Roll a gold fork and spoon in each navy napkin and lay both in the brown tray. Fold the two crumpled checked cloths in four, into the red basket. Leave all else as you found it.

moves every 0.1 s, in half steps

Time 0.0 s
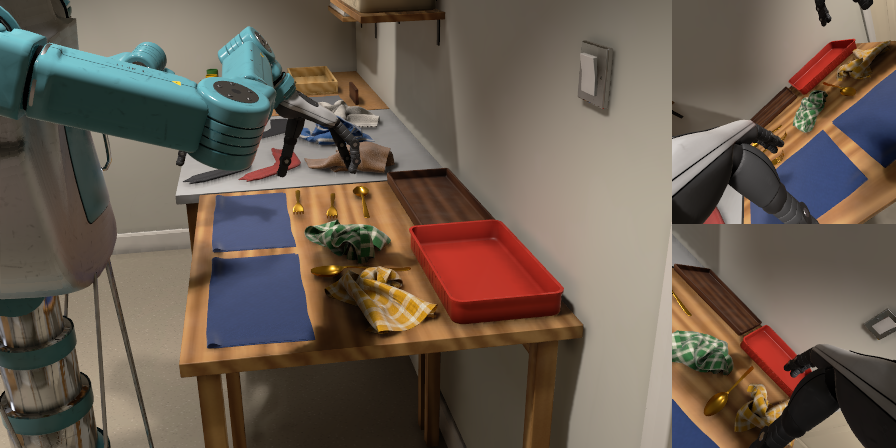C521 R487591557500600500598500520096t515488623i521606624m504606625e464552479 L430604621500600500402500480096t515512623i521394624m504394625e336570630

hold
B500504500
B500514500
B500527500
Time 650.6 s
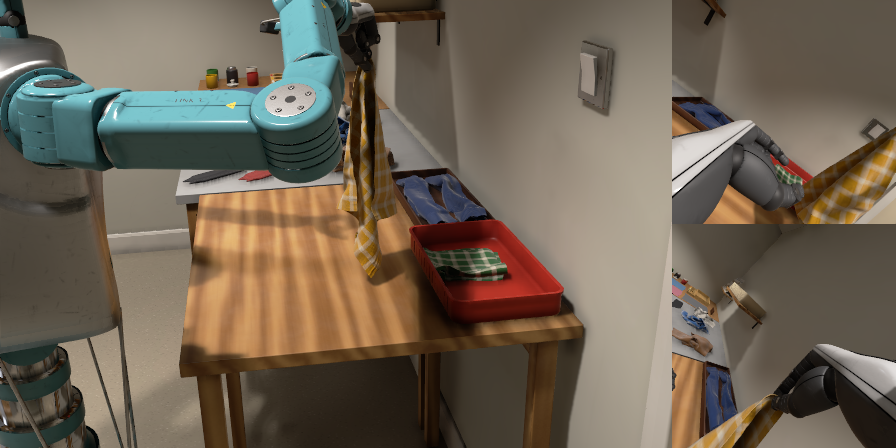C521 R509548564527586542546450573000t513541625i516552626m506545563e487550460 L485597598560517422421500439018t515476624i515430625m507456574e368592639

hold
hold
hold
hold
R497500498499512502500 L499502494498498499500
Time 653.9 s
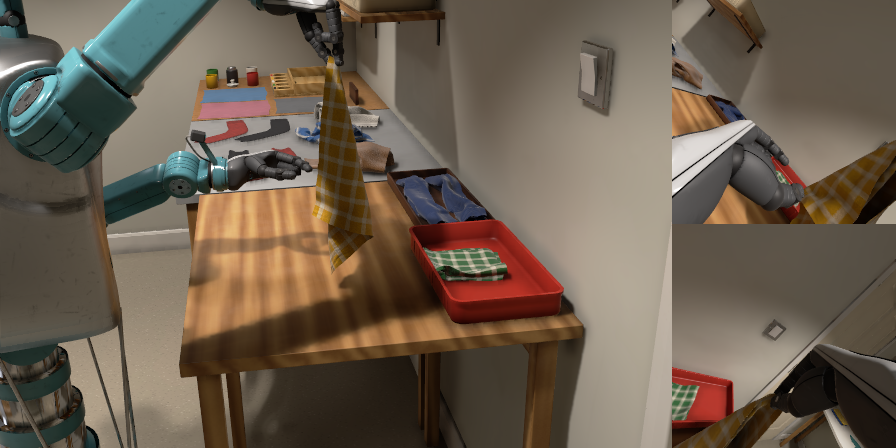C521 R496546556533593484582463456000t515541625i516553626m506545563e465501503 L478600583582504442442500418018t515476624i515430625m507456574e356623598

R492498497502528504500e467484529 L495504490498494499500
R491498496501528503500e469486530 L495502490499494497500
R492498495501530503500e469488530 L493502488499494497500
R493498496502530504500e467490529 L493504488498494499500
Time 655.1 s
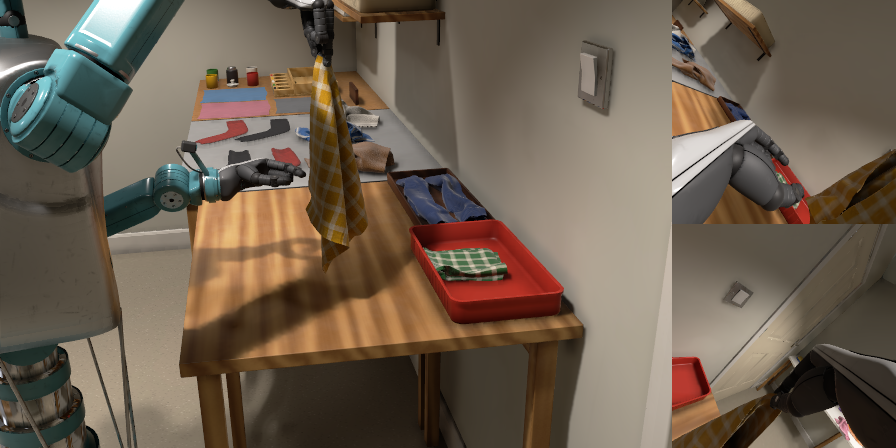C521 R492545553517595475554469422000t515541625i516553626m506545563e451497517 L475602578587499450450499413018t515476624i515430625m507456574e353626583

hold
hold
hold
hold
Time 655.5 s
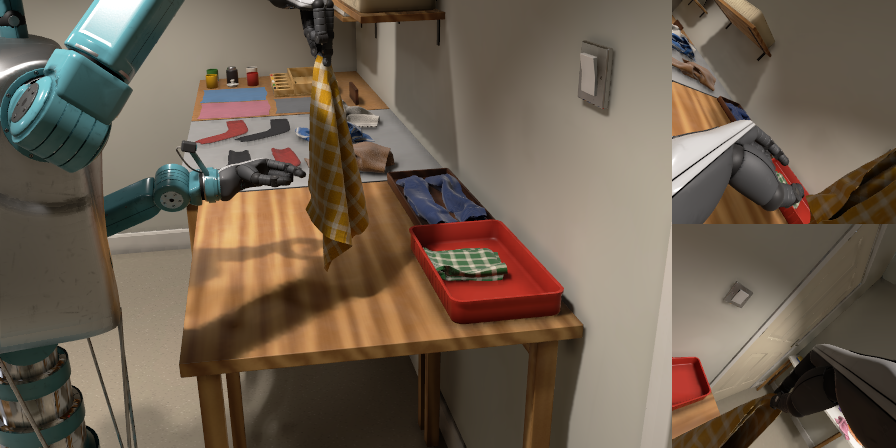C521 R492545553517595475554469422000t515541625i516553626m506545563e451497517 L475602578587499450450499413018t515476624i515430625m507456574e353626583

hold
hold
hold
hold
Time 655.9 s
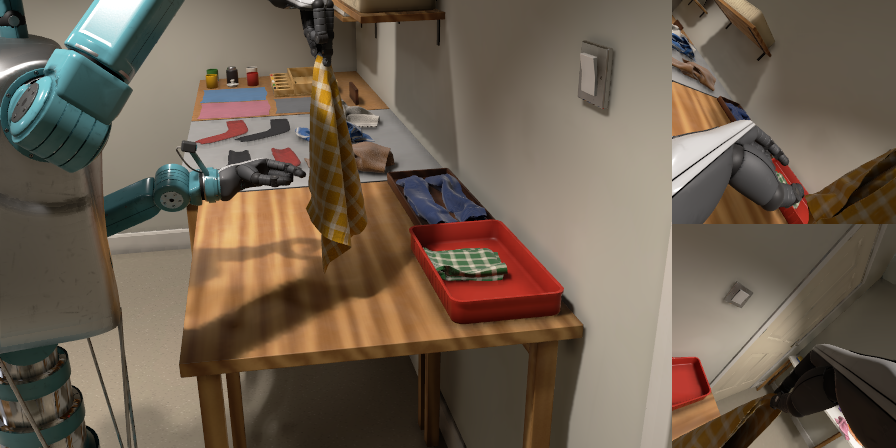C521 R492545553517595474554469422000t515541625i516553626m506545563e451497517 L475602578587499450450499413018t515476624i515430625m507456574e353626583

hold
hold
hold
hold
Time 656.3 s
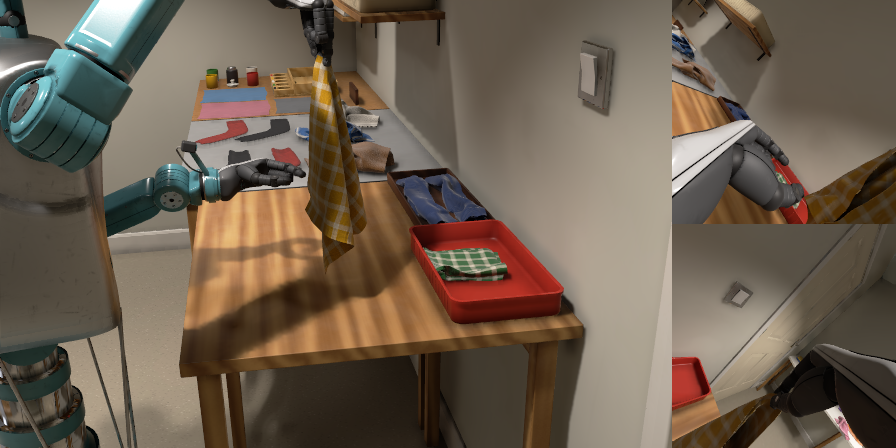C521 R492545553517595475554469422000t515541625i516553626m506545563e451497517 L475602578587499450450499413018t515476624i515430625m507456574e353626583

hold
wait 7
R499502502493498493500
R498502503484494487500
R495502504481492485500e476502522
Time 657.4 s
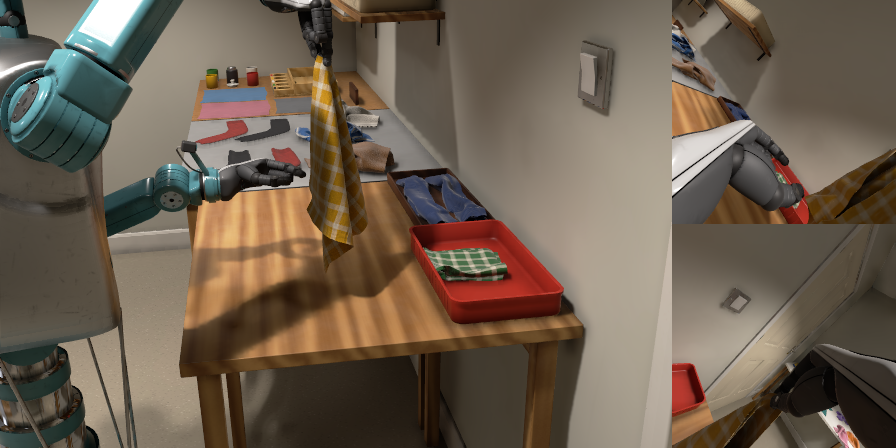C521 R492545554524592468554460426000t515541625i516553626m506545563e449497518 L475602578587499450450499413018t515476624i515430625m507456574e353626583

R496502502481492485500
R496502502482494484500
R496504502482494484500e477504521 L500500500
R496504502481492485500
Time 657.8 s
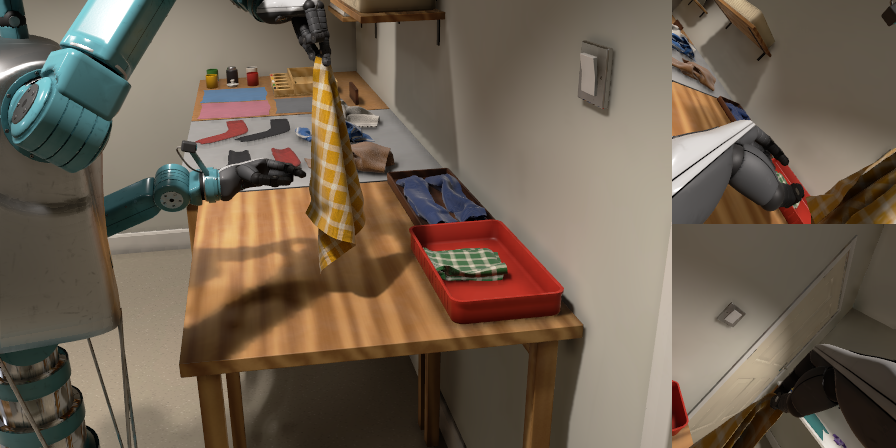C521 R492545554536583458552444435000t515541625i516552626m506545563e445498523 L475602578587499450450499413018t515476624i515430625m507456574e353626583

R496502502481492485500
R496502502481494485500e477506521
R496504502483494486500
R499502502489496491500
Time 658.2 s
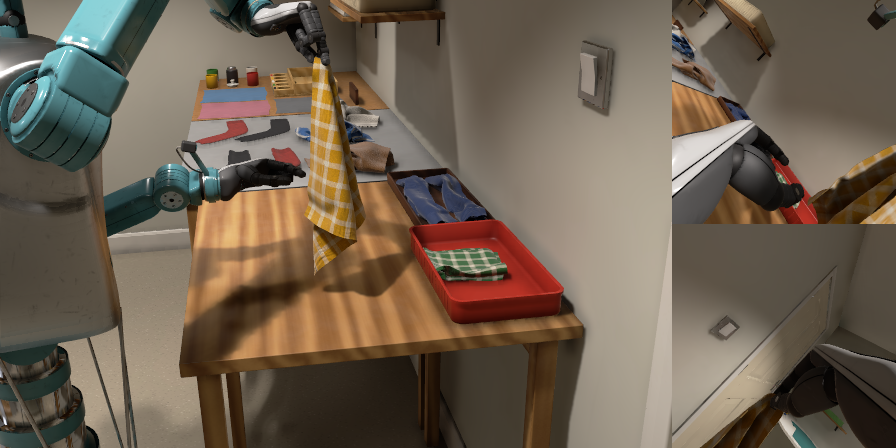C521 R491546554546573449549431446000t515541625i516552626m506545563e440499527 L475602578587499450450499413018t515476624i515430625m507456574e353626583

R500500500
hold
hold
hold
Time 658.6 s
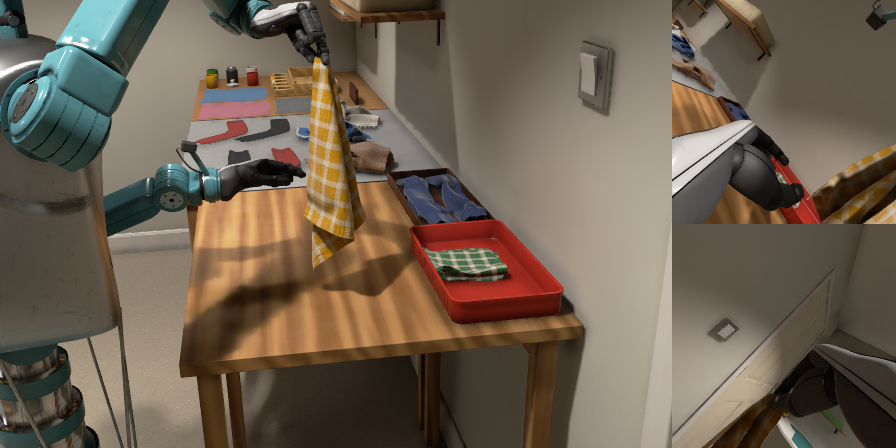C521 R491545554547572449548431447000t515541625i516552626m506545563e440499528 L475602578587499450450499413018t515476624i515430625m507456574e353626583

hold
hold
hold
hold
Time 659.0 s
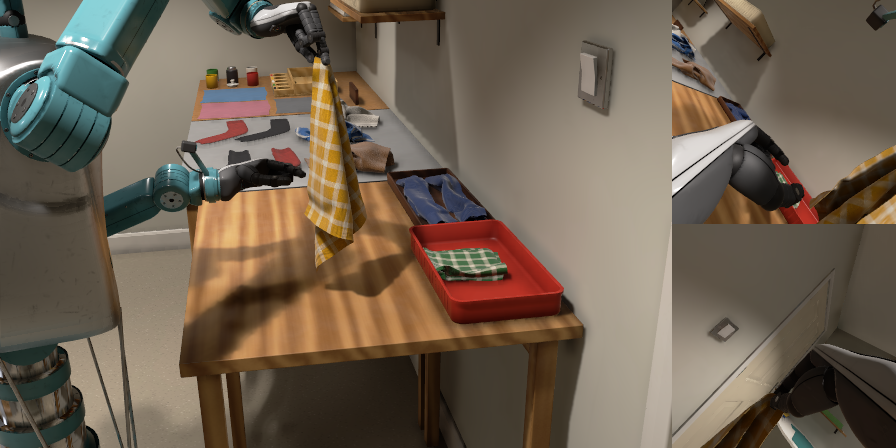C521 R491545554547572449548431446000t515541625i516552626m506545563e440499528 L475602578587499450450499413018t515476624i515430625m507456574e353626583

hold
hold
hold
hold
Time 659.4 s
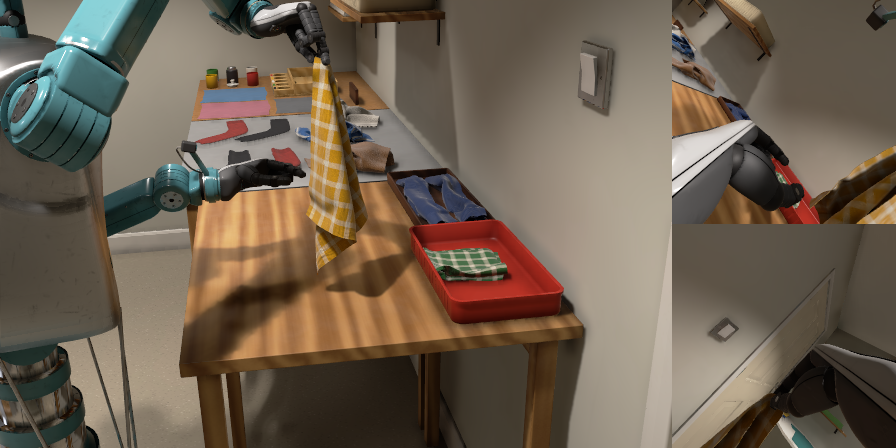C521 R491545554547572449548431446000t515541625i516552626m506545563e440499528 L475602578587499450450499413018t515476624i515430625m507456574e353626583

hold
hold
hold
hold
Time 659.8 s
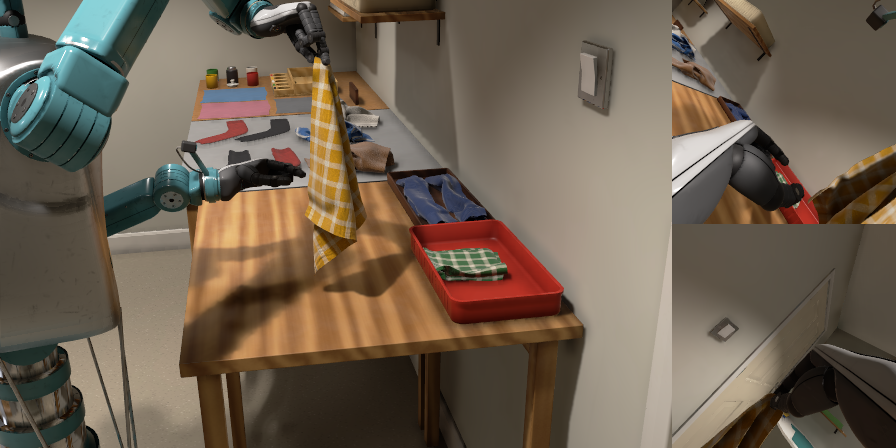C521 R491545554547572449548431446000t515541625i516552626m506545563e440499528 L475602578587499450450499413018t515476624i515430625m507456574e353626583

hold
hold
hold
hold
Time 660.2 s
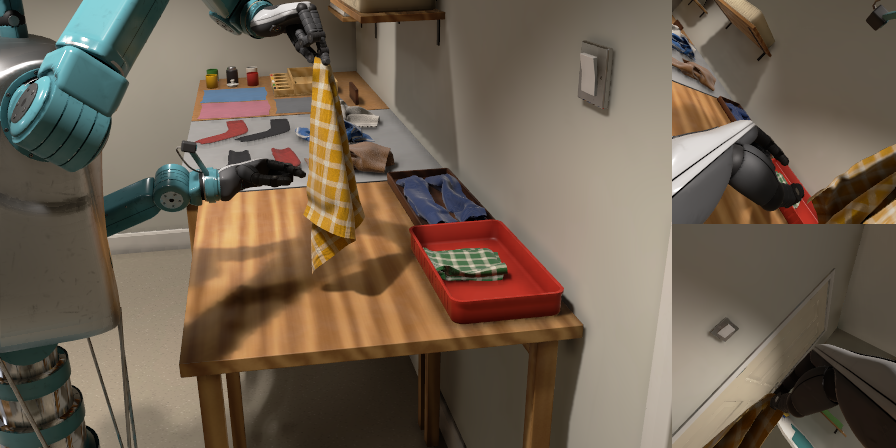C521 R491545554547572449548431446000t515541625i516552626m506545563e440499528 L475602578587499450450499413018t515476624i515430625m507456574e353626583

hold
hold
hold
hold
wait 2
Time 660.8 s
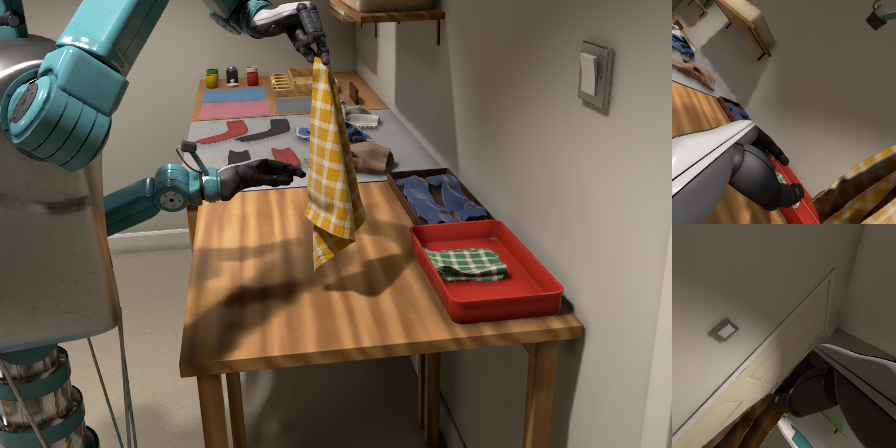C521 R491545554547572449548431446000t515541625i516552626m506545563e440499528 L475602578587499450450499413018t515476624i515430625m507456574e353626583

hold
hold
hold
hold
hold
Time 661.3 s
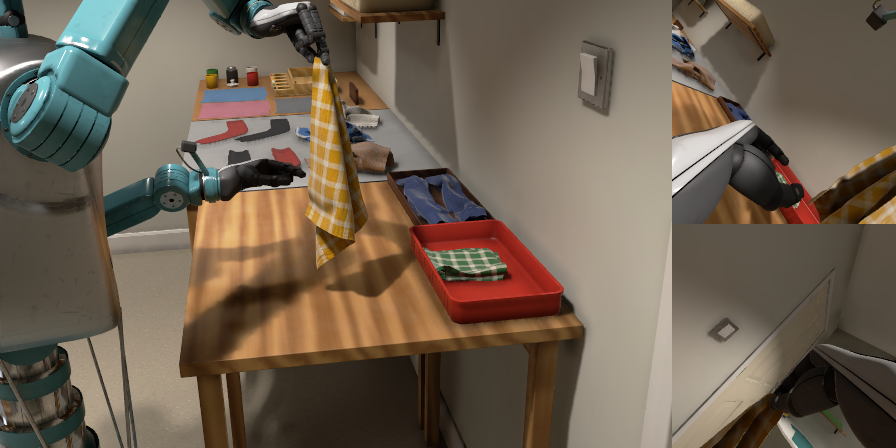C521 R491545554547572449548431446000t515541625i516552626m506545563e440499528 L475602578587499450450499413018t515476624i515430625m507456574e353626583

Le500502507
Le503500528
Le504496548
Le505492558
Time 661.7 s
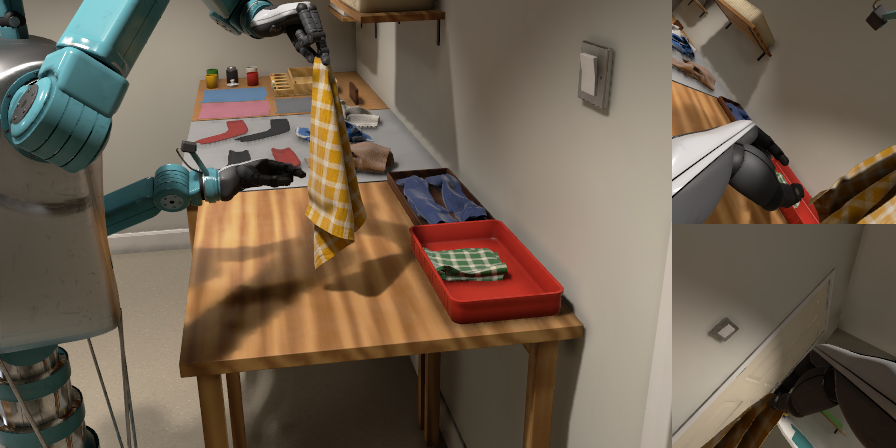C521 R491546554547572449548431446000t515541625i516552626m506545563e440499528 L475602578587499450450499413018t515476624i515430625m507456574e353625588

L500500500e509488560
Le512486563
L503504492501500498500t499496500i500504500e510490540
L505508482499502497500e507500500
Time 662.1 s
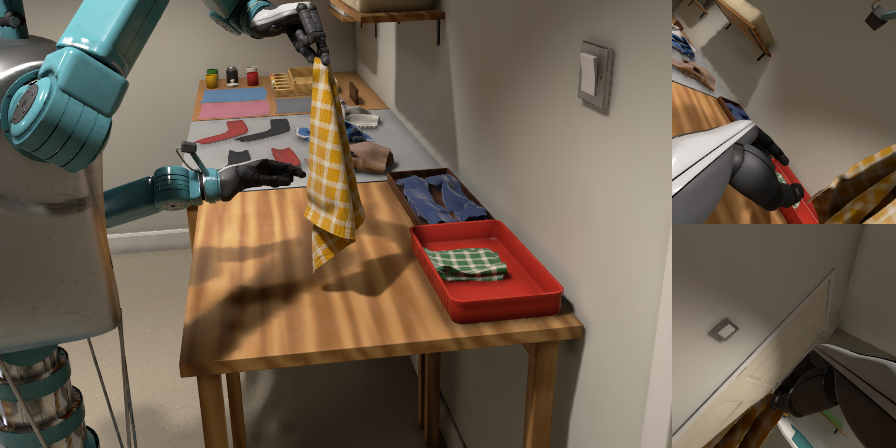C521 R491546554547572449548431446000t515541625i516552626m506545563e440500528 L475602577587499450450500413017t515476624i515430625m507456574e355623599

L506510473498502496500t500496500i500505500e503506473
L506510468499502494500t501497499i501504499
L506510468499502494500t500499500i500502500
L507510471498502496500t500497499i500503499
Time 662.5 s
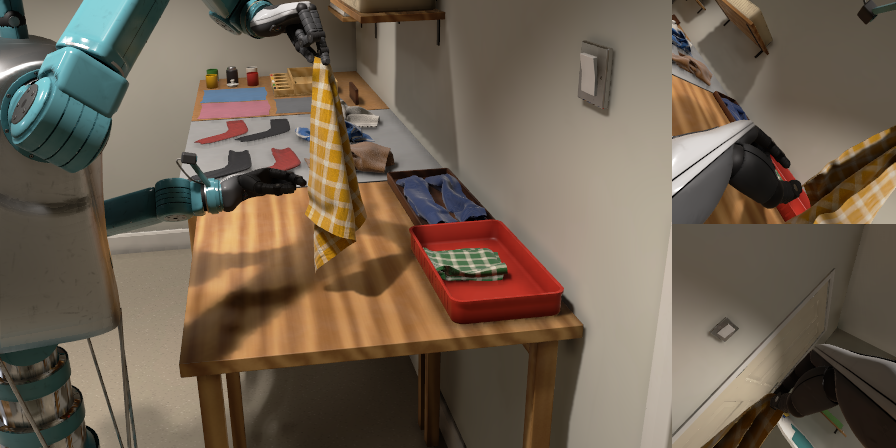C521 R491545554547572449548431446000t515541625i516552626m506545563e440499528 L476604571586495449449501414010t515471624i516435625m507456574e356625592

L512508474498502496500t501493499i501507499m500500497
L516506479t500501500i500499500m499500500
L523504484t500499500i500501500
L528500490t499504501i499496501m500500502
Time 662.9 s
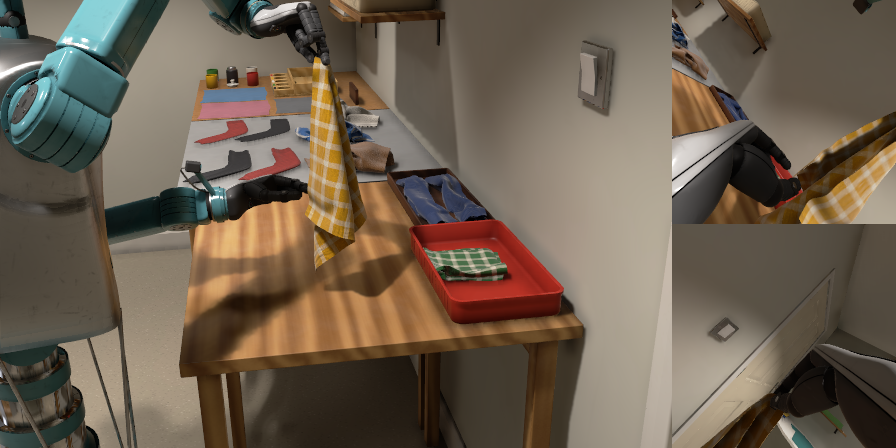C521 R491545554547572449548431446000t515541625i516552626m506545563e440499528 L480605566585493448448501414007t515469624i516437625m506456573e358625585

L523500494
hold
Li500499500
hold
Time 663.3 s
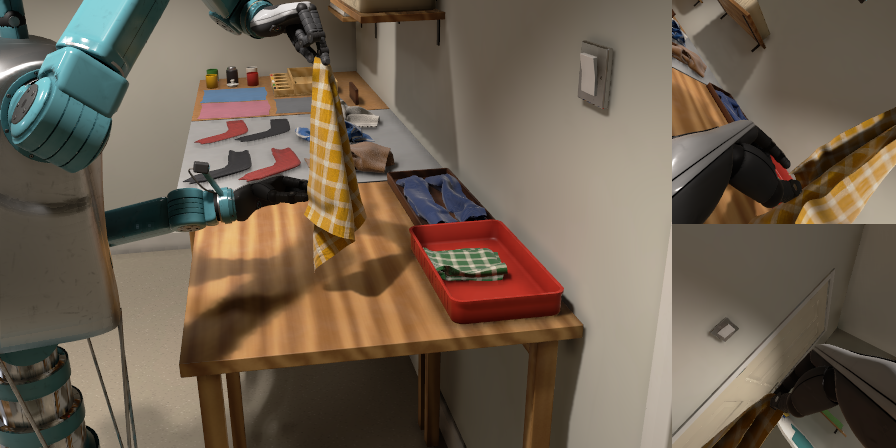C521 R491545554547572449548431446000t515541625i516552626m506545563e440499528 L483605565585493448448501414011t515471624i515435625m507456574e361625584

hold
L502498501
L509498501e510498507
L517500499e517496504
L522500500e520496499
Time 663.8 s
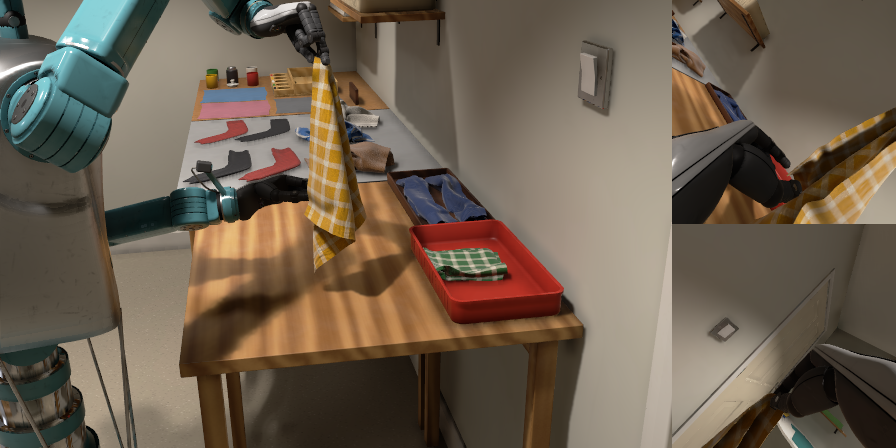C521 R491545554547572449548431446000t515541625i516552626m506545563e440499528 L485605565585493448448501414011t515471624i515435625m507456574e363624585

L521500501e518496498
L521500501e518496498
L521500501e518496498
L521500501e521494501
